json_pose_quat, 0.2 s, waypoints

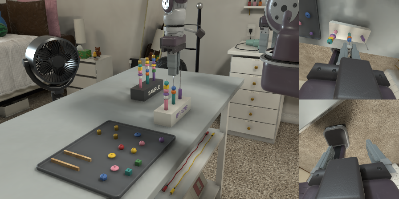R 313 -271 997, 0 0 -100, 0 -100 0, 94. L 469 109 950, -1 0 -100, 31 -95 0, 13. Base. Camera -163 826 1206, 68 -65 -35, -69 -72 -1
{"right": {"position": [0.313, -0.271, 0.997], "rotation": [0.001, -1.000, 0.000, 0.001], "gripper": 0.094}, "left": {"position": [0.469, 0.109, 0.950], "rotation": [0.001, -0.988, -0.155, 0.003], "gripper": 0.013}, "base": [0.000, 0.000, 0.000]}

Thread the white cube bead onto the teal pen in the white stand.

{"right": {"position": [0.313, -0.270, 0.997]}, "left": {"position": [0.468, 0.108, 0.947], "rotation": [0.001, -0.988, -0.155, 0.002], "gripper": 0.011}}
